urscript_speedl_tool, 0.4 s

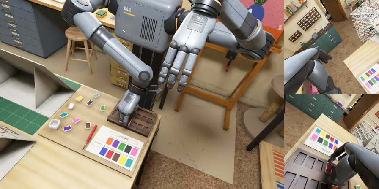R 33 698 539, 1 100 1, -57 1 -82, 13, tips 16 26 123, 25 68 124, 6 44 66, -13 41 59. L 122 288 396, 0 100 0, 43 0 90, 96, tips 17 13 122, 29 -106 123, 6 -107 125, -18 -107 121. Camera 742, 10 70 71, 99 -14 0

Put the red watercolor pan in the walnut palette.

speedl(in_tool([0.000, 0.000, 0.000, 0.00, 0.00, 0.00]), a=5) # right
rq_move(216) # right
set_thumb([-0.003, -0.015, 0.003]) # right
set_index([0.000, 0.016, 0.004]) # right
set_middle([0.000, 0.000, 0.000]) # right
set_ring([0.000, 0.000, 0.000]) # right
speedl(in_tool([0.000, 0.000, 0.000, 0.00, 0.00, 0.00]), a=5) # left
rq_move(0) # left
set_thumb([0.000, 0.000, 0.000]) # left
set_index([0.000, 0.000, 0.000]) # left
set_middle([0.000, 0.000, 0.000]) # left
set_ring([0.000, 0.000, 0.000]) # left
